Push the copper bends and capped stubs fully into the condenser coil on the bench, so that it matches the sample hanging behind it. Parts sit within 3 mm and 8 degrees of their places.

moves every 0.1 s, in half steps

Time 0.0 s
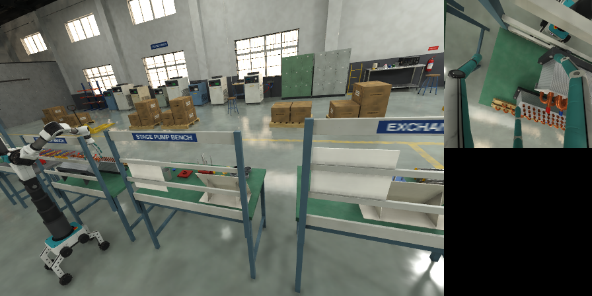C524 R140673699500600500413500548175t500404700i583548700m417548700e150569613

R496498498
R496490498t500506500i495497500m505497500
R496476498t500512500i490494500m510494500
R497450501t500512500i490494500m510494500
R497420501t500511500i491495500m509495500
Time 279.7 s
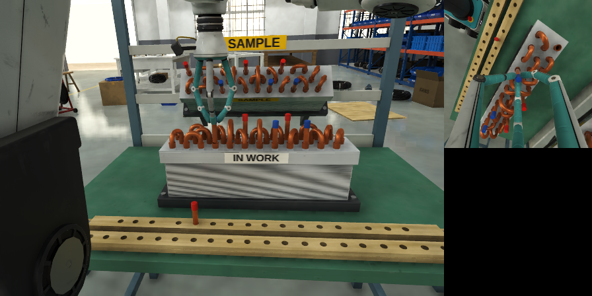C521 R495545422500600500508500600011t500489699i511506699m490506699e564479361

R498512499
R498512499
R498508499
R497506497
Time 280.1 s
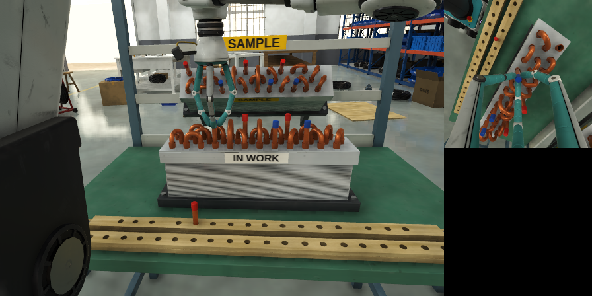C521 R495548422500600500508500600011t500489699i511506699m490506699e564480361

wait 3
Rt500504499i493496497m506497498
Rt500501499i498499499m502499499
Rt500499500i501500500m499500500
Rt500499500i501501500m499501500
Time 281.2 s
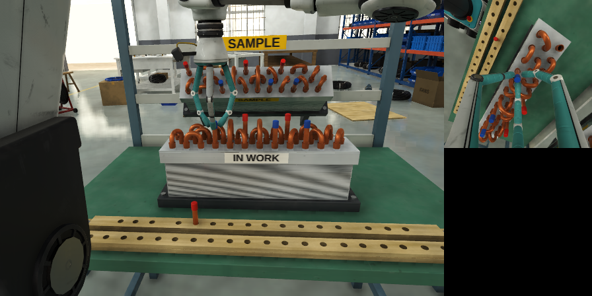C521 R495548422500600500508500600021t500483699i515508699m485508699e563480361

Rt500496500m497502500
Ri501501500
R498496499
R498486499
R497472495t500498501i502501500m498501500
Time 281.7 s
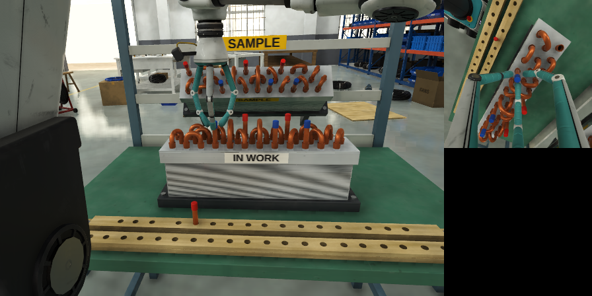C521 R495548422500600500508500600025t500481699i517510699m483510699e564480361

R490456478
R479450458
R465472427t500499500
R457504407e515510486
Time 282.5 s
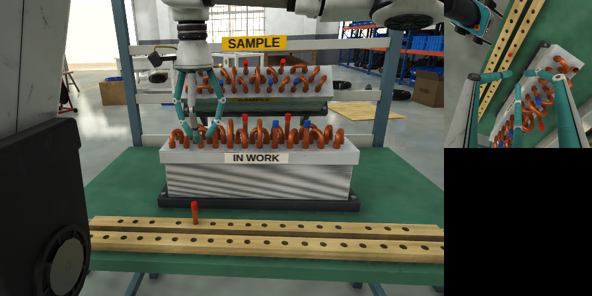C521 R486551401500600500508500600030t500478700i518511700m482511699e566484358

R476616445
R481618452
R486614464e494552473
R490604475e494544476
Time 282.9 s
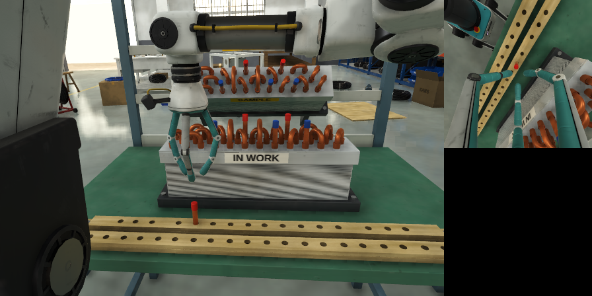C521 R483571393500600500508500600030t500478700i518511700m482511699e565495353

R495580488
R495556493
R498530499
hold
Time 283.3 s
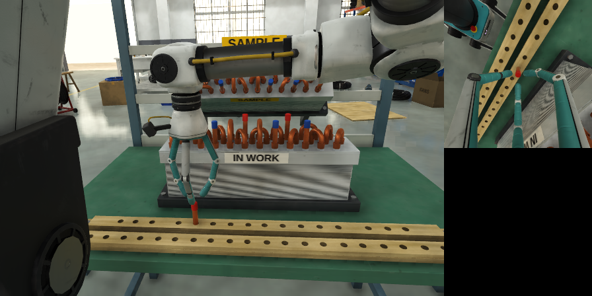C521 R482582392500600500508500600030t500478700i518511700m482511699e564499351

R498504499
hold
hold
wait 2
R497508497
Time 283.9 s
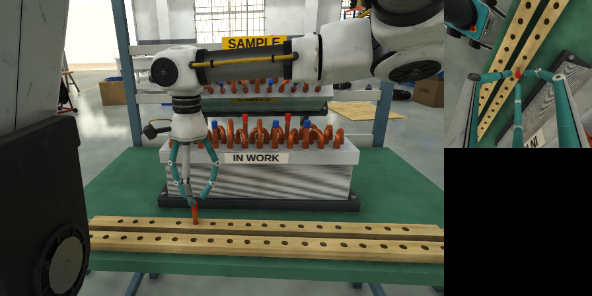C521 R482583392500600500508500600030t500478700i518511700m482511699e564500351

R497520497
R497528497
R498528499
R497520497
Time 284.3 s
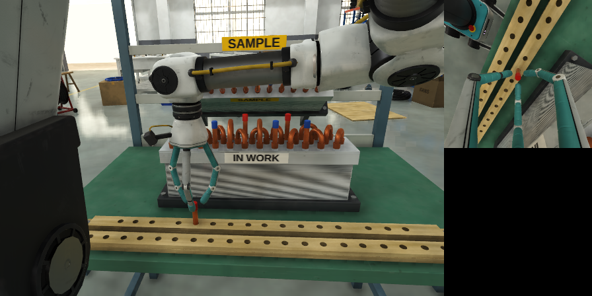C521 R482587392500600500508500600030t500478700i518511700m482511699e563501350

hold
hold
R498500499
Rt500503500i497499500m502499500
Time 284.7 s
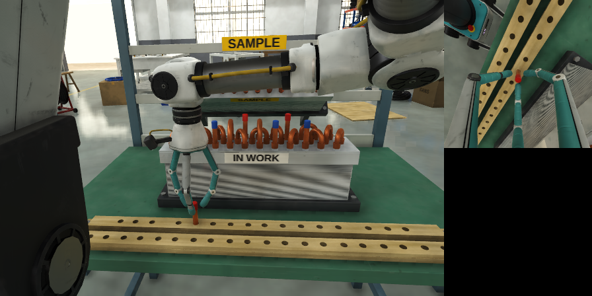C521 R482588392500600500508500600030t500478700i518511700m482511699e563502350

Rt500506500i496498500m504498500
Ri496498500
Rt500506500i496497500m504498500
Rt500506500i496497500m504497500
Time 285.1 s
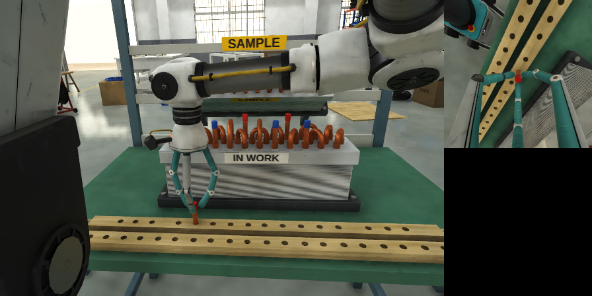C521 R482589392500600500508500600019t500485700i514508699m486508699e563502350

Rt500506500i496497500m504497500
Rt500506500i496498500m504497500
Rt500502499i498499499m502499499
Rt500506497i493496497m507496497
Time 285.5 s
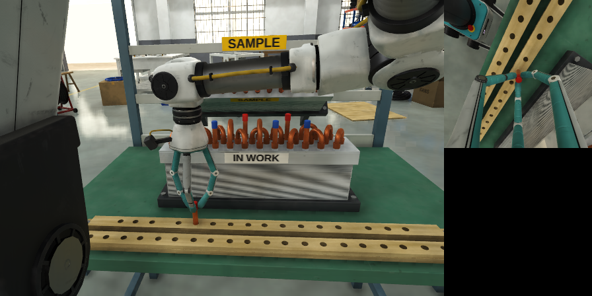C521 R482588392500600500508500600012t500489700i511507700m488507700e563502350

Rt500507497i491494496m510494496
R498496499
R498486499
R498470499i491495497
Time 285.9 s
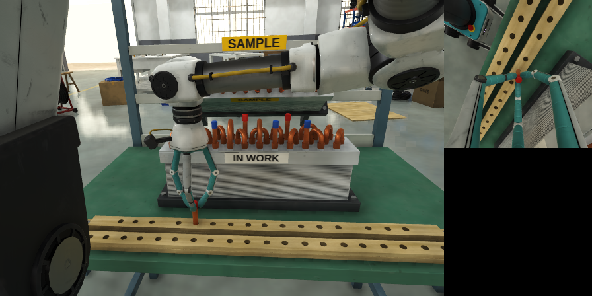C521 R482588392500600500508500600011t500490699i511506699m489507699e563502350

R498446499
R497424497
R497398500e517454517
R497378503e516442524
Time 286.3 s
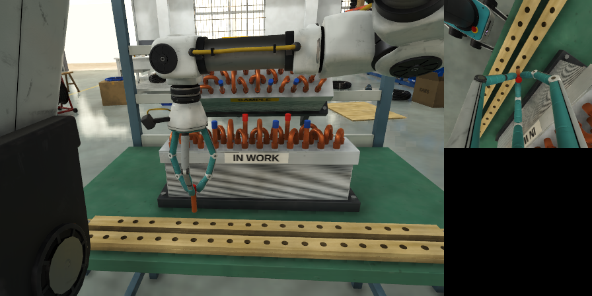C521 R482575392500600500508500600010t500490699i511506699m489507699e564498352

R496366510
R493364518
R489366528
R487368536
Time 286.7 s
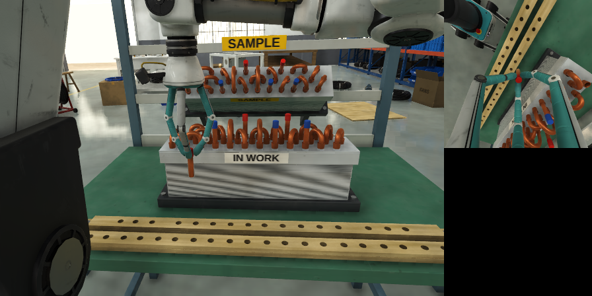C521 R481553395500600500508500600010t500490699i511506699m489507699e565488357

R485372548
R484376558
R477392575
R471410591e451426550
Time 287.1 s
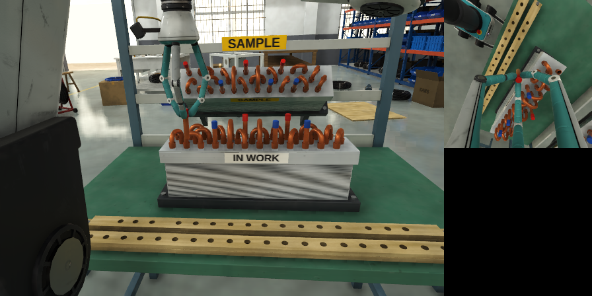C521 R479534405500600500508500600010t500490699i511506699m489507699e560478364

R464438609e443424551
R460462619i491496497e430436550
R458480625e418460545
R458492625
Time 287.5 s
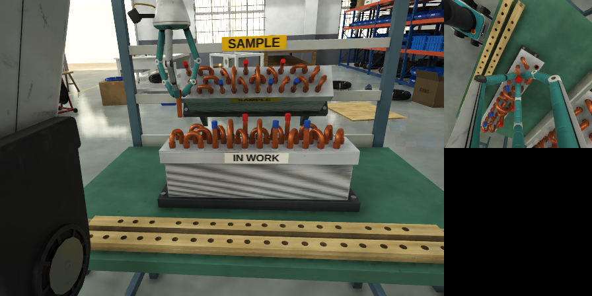C521 R472528425500600499508501600010t500490699i511506699m489507699e549468372

R464510612
R469532590
R481556555
R489570528
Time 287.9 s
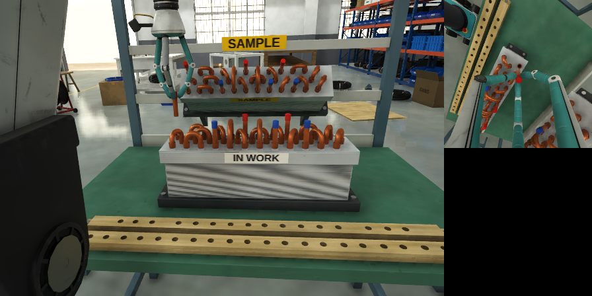C521 R468534439500600499508501600010t500490699i511506699m489507699e535467377

R496566507
R499550502
R498528499
R497514497
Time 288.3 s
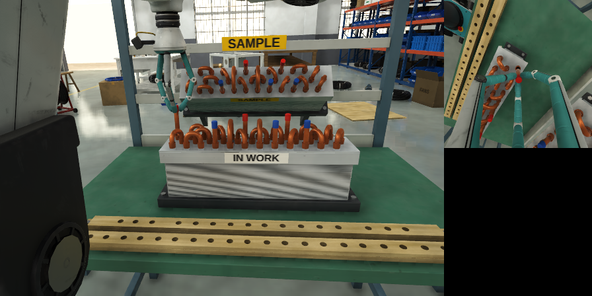C521 R468542440500600500508500600010t500490699i511506699m489507699e534472376

R497504497
hold
hold
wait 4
R497504497
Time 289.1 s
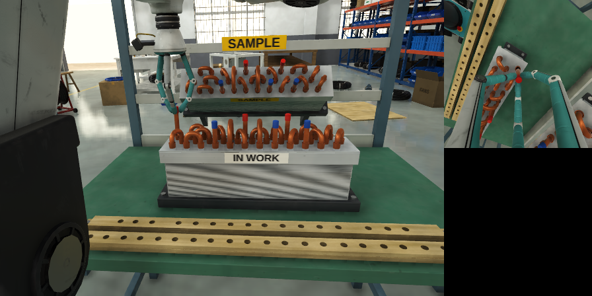C521 R468542440500600500508500600010t500490699i511506699m489507699e534473376

R497508497
R498514496
R498514496
R498514496
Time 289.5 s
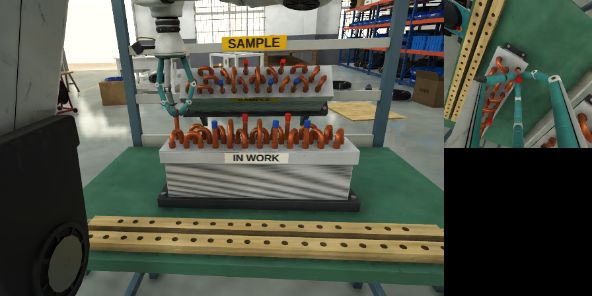C521 R468545440500600500508500600010t500490699i511506699m489507699e534474376

R498512499
R498512499
R497512500
hold
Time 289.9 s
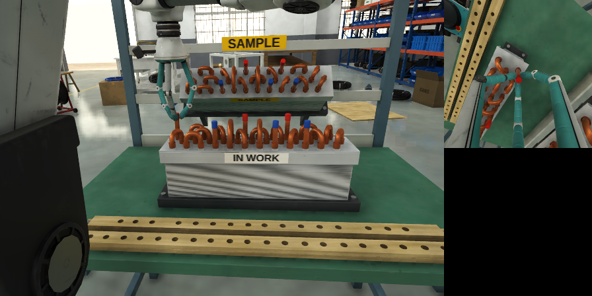C521 R468547440500600500508500600010t500490699i511506699m489507699e534475376

R497506497
hold
hold
R498498499
Re502492501
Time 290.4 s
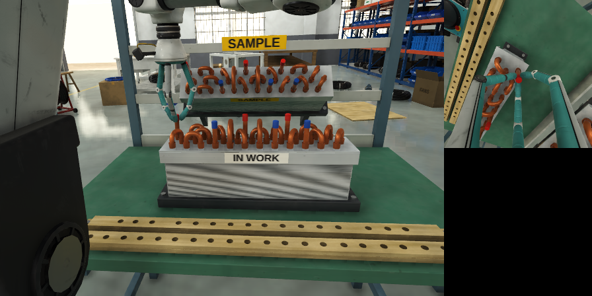C521 R468548440500600500508500600010t500490699i511506699m489507699e534476376

hold
hold
hold
hold
Rt500503499i495498498m505497498
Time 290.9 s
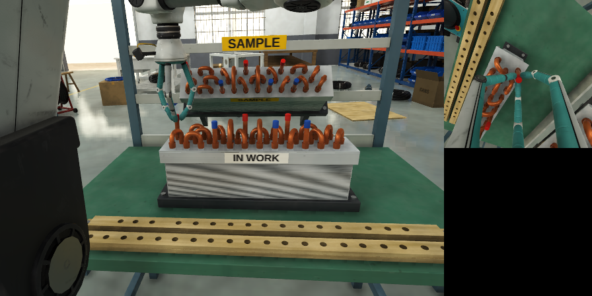C521 R468548440500600500508500600010t500490699i511506699m489507699e534475376

Rt500500499i500500501m500500501
Rt500499500i501500500m499500500
Rt500498500i501501500m499501500
Rt500498500i502501499m498501499
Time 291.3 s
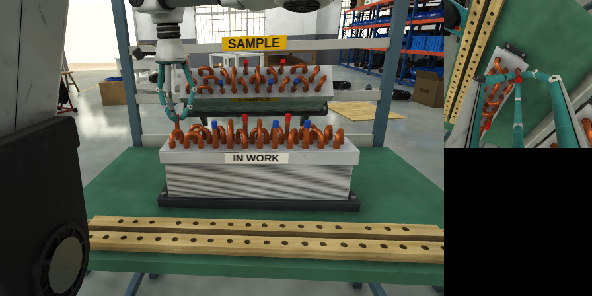C521 R468548440500600500508500600014t500488699i512507700m487508700e534475376

Rt500497500i502502500m498501500
Rt500493500i505503500m496502500
Ri503502500
Rm498501500
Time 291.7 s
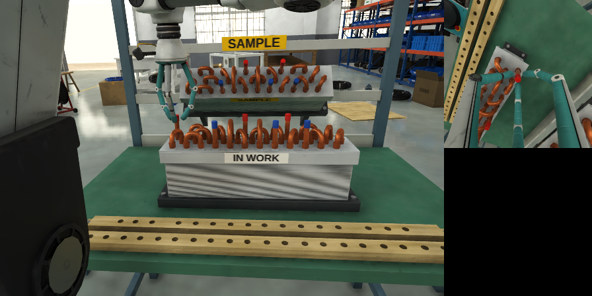C521 R468548440500600500508500600025t500481699i516510699m483510700e534475376

hold
R497490497
R497476497
R497454497t500494500i506503500m495503500
R498428496t500489500i510506500m490506500
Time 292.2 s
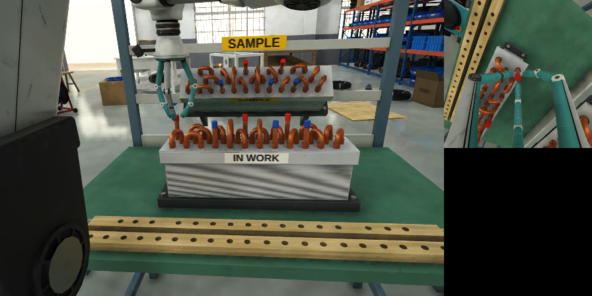C521 R468545440500600500508500600028t500479699i517510699m482510700e534473376

R497406482t500484500i514508500m486508500
R496390459t500483500i515508500m485508500
R492396427t500484500i515508500m486508500
R490416396e550470488
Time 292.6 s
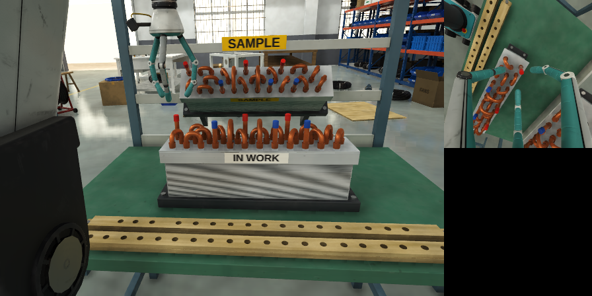C521 R467529435500600501508499600070t500458699i536520700m464520700e538467376

R487442372e554482484
R485460362e555474482
R484470356e553466482
R486476355e546466484
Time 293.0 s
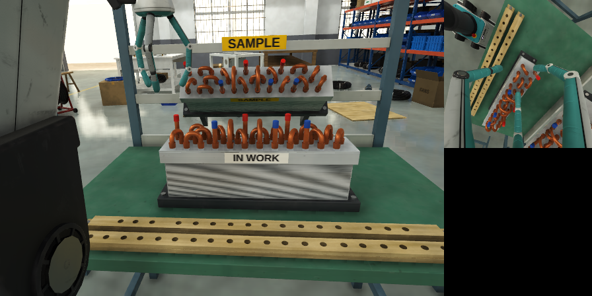C521 R465521414500600501508499600080t500453699i541523699m460523700e547463374

R486478355e533480486
R486480361e526490488
R486482382
R488486410
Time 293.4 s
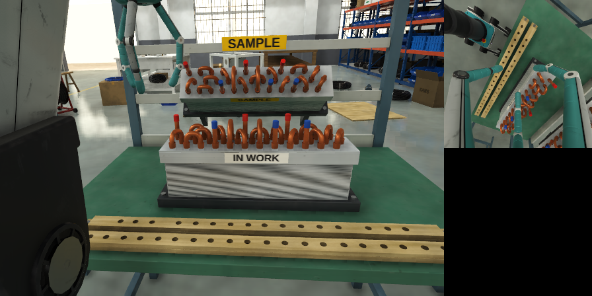C521 R464518392500600501508499600080t500453699i541523699m460523700e552460372

R492490442
hold
hold
hold
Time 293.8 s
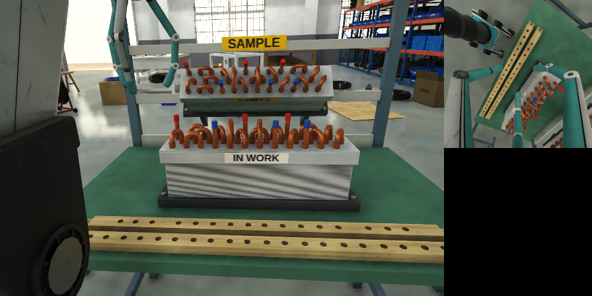C521 R463517384500600500508500600080t500453699i541523699m460523700e552459372

hold
hold
hold
hold
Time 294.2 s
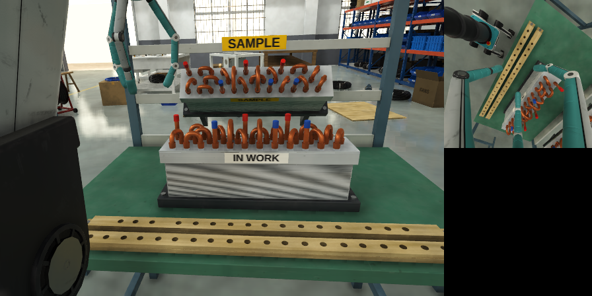C521 R463517384500600500508500600080t500453699i541523699m460523700e552459372

hold
hold
hold
hold
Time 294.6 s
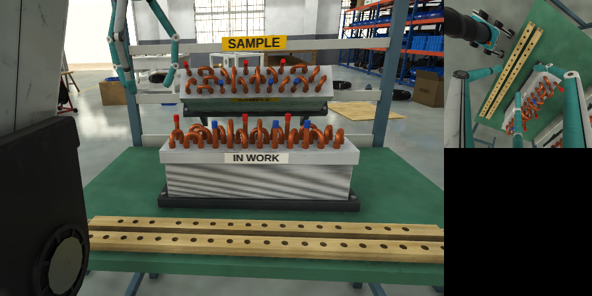C521 R463517384500600500508500600080t500453699i541523699m460523700e552459372

done
